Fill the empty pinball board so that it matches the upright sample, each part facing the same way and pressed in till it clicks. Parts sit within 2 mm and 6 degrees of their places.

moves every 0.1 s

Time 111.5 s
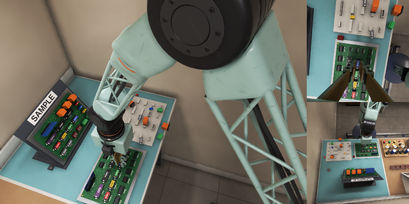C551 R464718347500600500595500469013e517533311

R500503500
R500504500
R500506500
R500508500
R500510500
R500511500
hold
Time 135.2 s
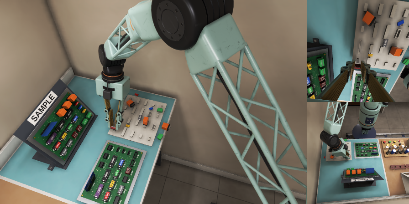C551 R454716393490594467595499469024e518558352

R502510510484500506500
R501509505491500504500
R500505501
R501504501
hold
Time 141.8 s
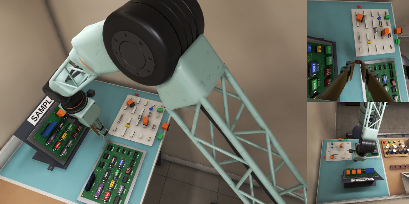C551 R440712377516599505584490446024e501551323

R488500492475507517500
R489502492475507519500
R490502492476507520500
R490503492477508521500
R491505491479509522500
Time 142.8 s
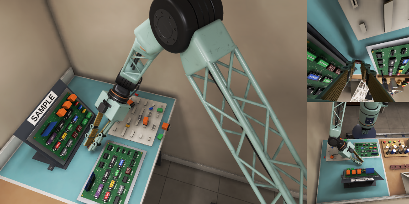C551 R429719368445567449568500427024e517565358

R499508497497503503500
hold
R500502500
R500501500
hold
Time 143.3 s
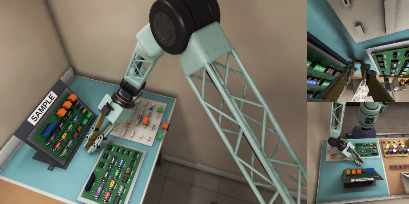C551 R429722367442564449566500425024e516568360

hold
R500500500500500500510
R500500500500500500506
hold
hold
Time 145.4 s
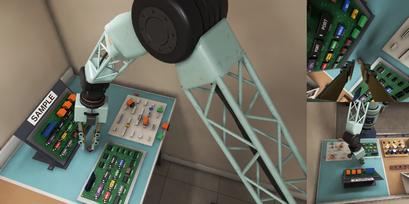C551 R428714366478595480595526518026e509548330

R498501498518469490500
R498502498516471490500
R499501498512477491500
R499501499508484493500
R500501500505491496500
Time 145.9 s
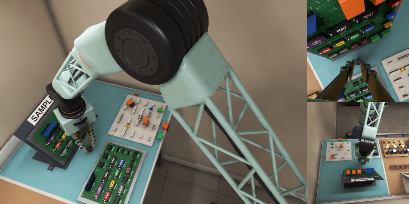C551 R427715365498600498577502564026e501549320

R500501499502497498500
hold
hold
hold
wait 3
R500506500
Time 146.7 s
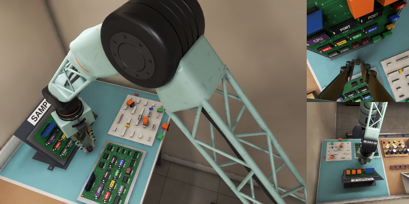C551 R427715365500600500575500566026e500550319

R500512500500501500500
R500515500
R500513500
R500509501
hold
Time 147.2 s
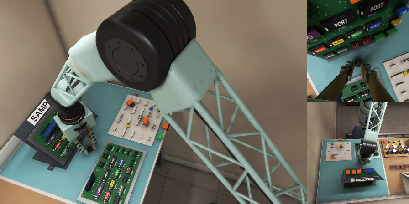C551 R427721365500600500576500565026e497553321

R500500500
R500500499500500500489
hold
R500500500
hold
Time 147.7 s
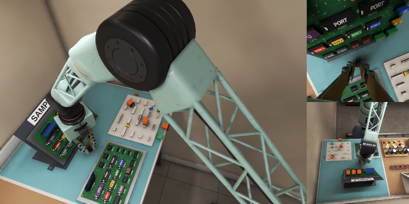C551 R427721365500600500576500565018e497553321

hold
hold
R501494500
R502487499500497500490
R507479495500490500500
R512477490500483500500
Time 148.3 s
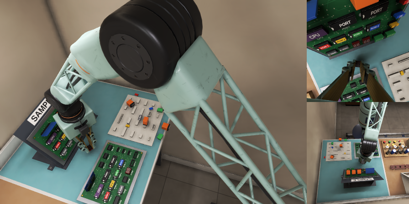C551 R428717364500600500571500570018e500549319

R519482485500475500500
R523492481500468499500
R526499479500464498500
R527499478500463498500
R527500478499462499500
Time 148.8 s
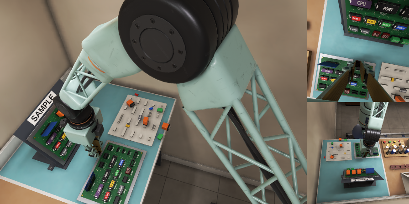C551 R441712354500600501519499598017e508539311

R527499478499462499500
R527500478499463498500
R527500478499463498500
R527500479499463498500
R527499479499462499500
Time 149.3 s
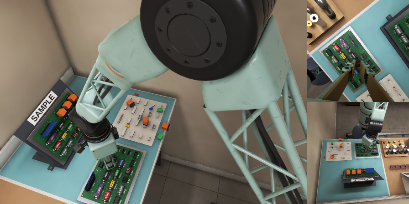C551 R455712342500600501450499586017e516532305

R527500479499462499500
R526502479500463499500
R523506481500468499500
R519509484499474498500
R513510490499482498500
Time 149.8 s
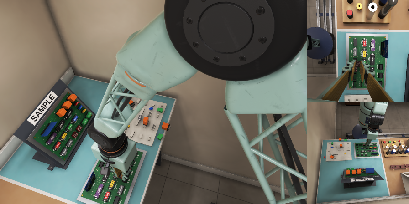C551 R468714331499600502408499539017e521527300

R507508495499490499500
R502504498
hold
hold
hold
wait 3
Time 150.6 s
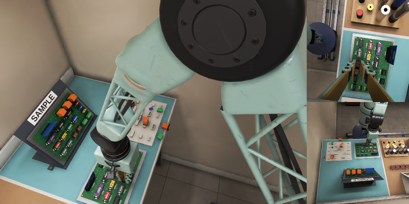C551 R470716329500600501405500531017e520528301

R500502501
R500503501
R499503500
R500502499
R500503500
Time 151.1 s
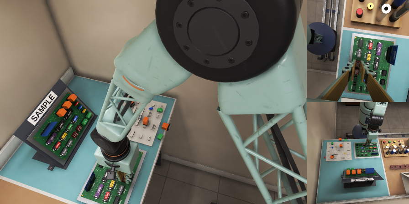C551 R470717330500600501405500531017e519529301

R500503500
R500503500
R500504500
R500505500
R500507500
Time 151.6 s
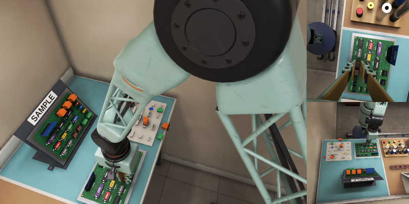C551 R470718330500600501405500531017e518529302

R500507500
R500509500
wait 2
R500505500
R500501500500500500510
R500501500500500500506
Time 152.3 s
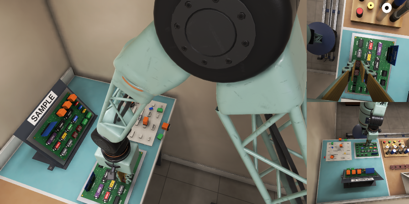C551 R470718330500600501405500531018e518529302

hold
hold
R500499500
hold
R500499500
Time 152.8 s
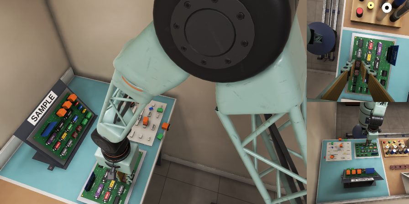C551 R470718330500600501405500531024e518529302

R500495501
R502490502500502500500
R506486507500507500500
R510485514500514500511
R516490523500523500500
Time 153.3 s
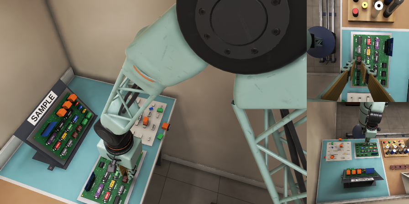C551 R473712334499600501411499546026e524526301

R522497531500531500500
R525500535500535499500
R526500535500536499500
R526500536500536499500
R526500537501536499500
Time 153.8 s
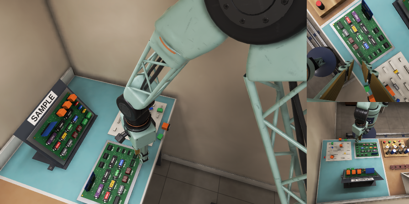C551 R487711353499600499458501591035e532526312

R526500537501536499500
R526501536502537499500
R526501536502537498500
R525502535501535498500
R524506533501533499500
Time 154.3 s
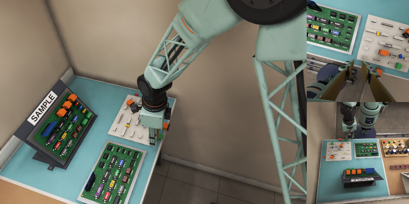C551 R501712372499600499525502597035e541527323

R521510529501529499500
R515510521502521499500
R509508513502513498500
R504504505
R501502501501501499500
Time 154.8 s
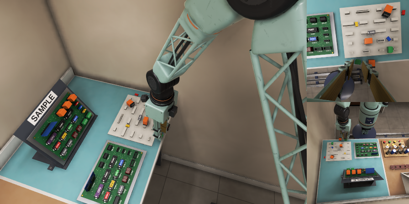C551 R507716380500600499552501586035e543530331

hold
hold
hold
hold
hold
R500506500
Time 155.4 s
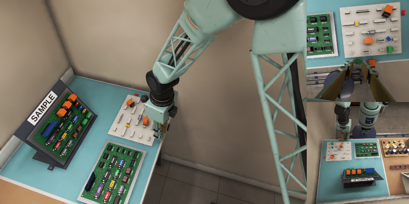C551 R507716380500600500552500586035e543530331

R500511500
R500514500
R500512500
R500509500
R500505500
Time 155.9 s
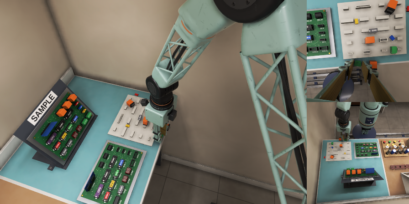C551 R507722380501600500552500586035e540533335

hold
hold
hold
R500500500500500500490
hold
hold
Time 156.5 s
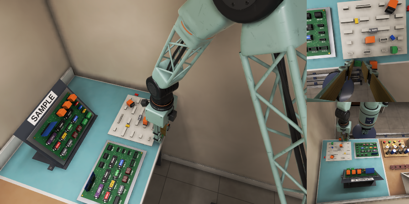C551 R507722380500600500552500586031e540534335

hold
hold
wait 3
R499494500500499500500
R496487499500497500500
R487479496500493500500
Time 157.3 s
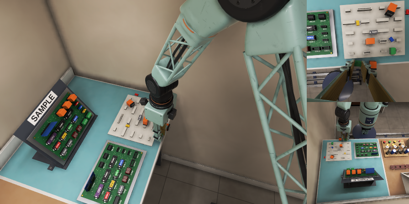C551 R506718380500600500549500587027e541532333

R475476494500487500500
R461481490500479500500
R450489488500473500500
R444497486500470500500
R443500485500469500500
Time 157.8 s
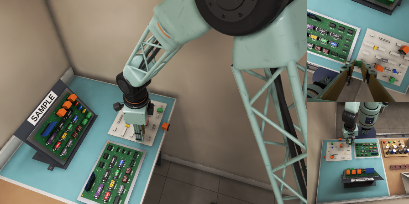C551 R482711374502600501505499600027e532531324

R442501485499469501500
R441501485499469501500
R441501486499469502500
R441502485499469502500
R442507486499469502500
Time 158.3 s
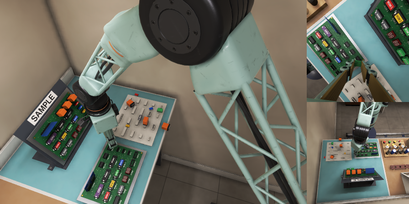C551 R450712367503600501449501586027e514539319

R443512485500469502500
R448520487500472503500
R456523489499477503500
R470520493499484503500
R483514496500491502500
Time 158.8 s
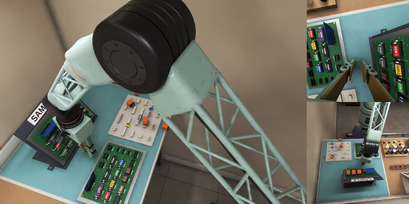C551 R427721361502600500418502557027e497551318

R493507498500496503500
hold
R501501501
hold
hold
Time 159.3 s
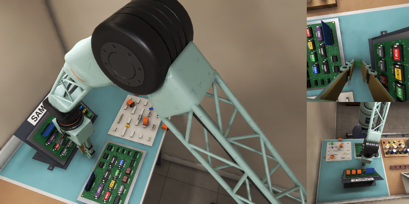C551 R426722361500600500417500555027e496552318

hold
R500500500500500500506
hold
hold
hold
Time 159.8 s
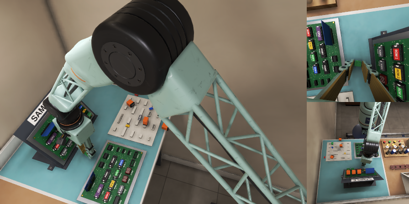C551 R426722361500600500417500555033e496552318

R500497500
R500491500
R501485501497500502500
R501481502492500505500
R502484503486500508500
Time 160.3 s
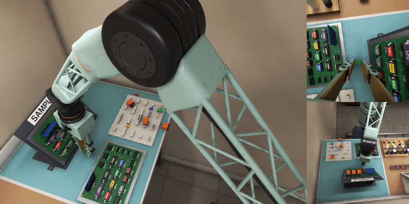C551 R426716361495600493417500556033e500549319

R502491503481500511500
R502498504479500513500
R502500504477500515500
R502500504474500517500
R501501505471500519500
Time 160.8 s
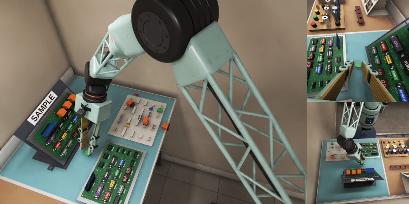C551 R428715363472586457417501555033e509555339

R501501505470501520500
R501502505470501520500
R501502504476500517500
R501502503483500512500
R501499501490501506500
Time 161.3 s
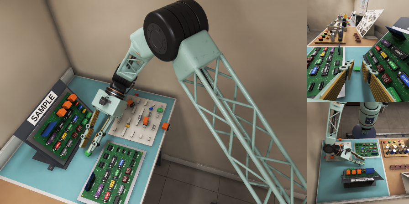C551 R428715364453552429417500555033e513577365

hold
R500500500499500501500
hold
hold
hold
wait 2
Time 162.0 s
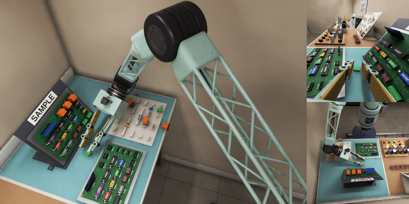C551 R428715364452550428417500556033e513579367

R500506499
R501512498500501500500
R501515499
R501513500
R500509500
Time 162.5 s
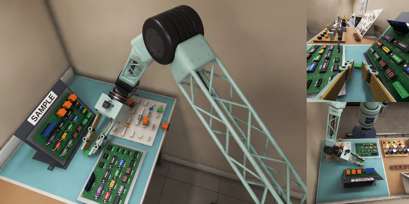C551 R429721364451550428417500556033e512583369

R499504500500500500500
hold
hold
R501500500500500500491
R500500500
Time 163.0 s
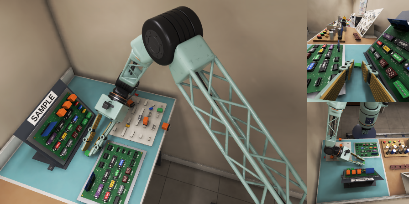C551 R428722364451550428417500556030e511584370

hold
hold
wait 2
R501493500
R502486500500500498490
R506477500500501493500
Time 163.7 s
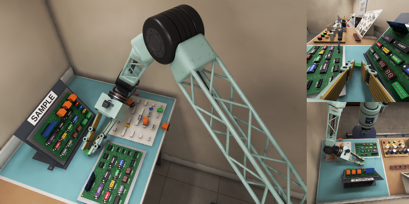C551 R429719364452550428417501556027e512581368

R511473499501502486500
R519478498501504477500
R524488498502505470500
R526494497503507467500
R526497497506508466500
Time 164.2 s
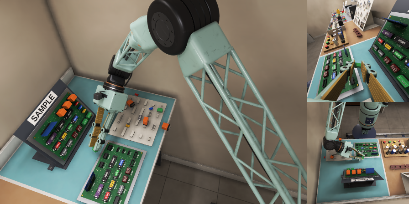C551 R439710363470568433432533565026e515565357

R527498497508509466500
R527499497509510466500
R527498497511511468500
R527499496513512469500
R527499496515513470500
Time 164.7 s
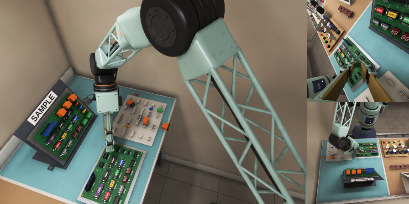C551 R454708361502586449475550583026e512555343

R527501496517513470500
R527500496518514471500
R527501496520514473500
R527503496521513476500
R524509496520511479500
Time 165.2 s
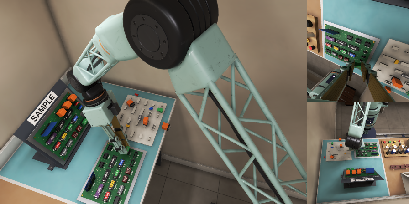C551 R468709359535590473520522596026e506551329

R519514497517509483500
R512514498511506489500
R506511499506503495500
R502506500
hold
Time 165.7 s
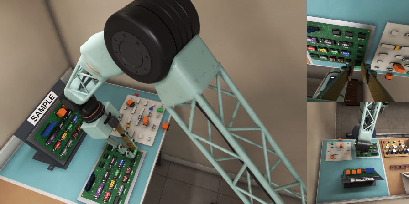C551 R474715358548587485531500595026e499554326

R500500500500500500500
hold
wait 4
R500501500
R500502500
R500503500500500499500
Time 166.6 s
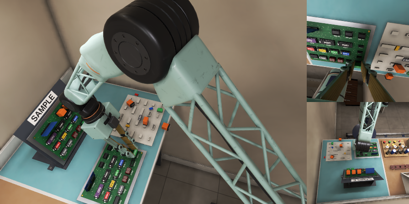C551 R474715358548586484531500595026e499554326

R500503500
R500503500
R500503500
R500504500
R500503500
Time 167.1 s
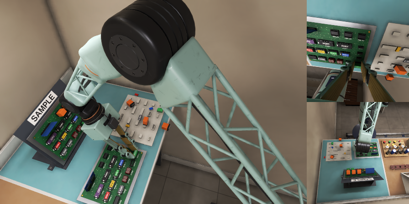C551 R474717358549586484531500595026e498556326

R501503500
R501505500
R501506500
R501508500
R501509500
R502511500
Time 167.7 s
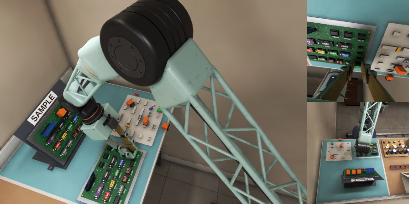C551 R474717358550585484531500595026e497557327

hold
hold
R501505500
R501501500500500502510
R500500500500500502506
